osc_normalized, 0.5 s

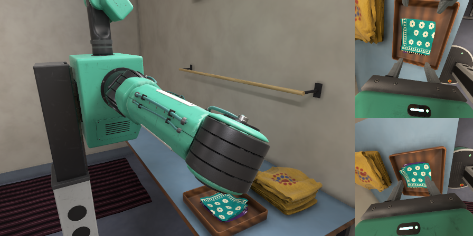R 366 -357 156, 25 9 -96, -97 1 -25, 60. L 364 -222 158, 25 -10 -96, -97 2 -25, 60. Base. Camera -109 -902 637, 43 85 -31, 89 -46 -3

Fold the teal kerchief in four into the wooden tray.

[0.057, -0.005, 0.094, -0.006, 0.108, 0.002, -0.09, 0.060, 0.025, 0.093, 0.011, 0.110, 0.000, -0.09, 0.000, 0.000, 0.000]
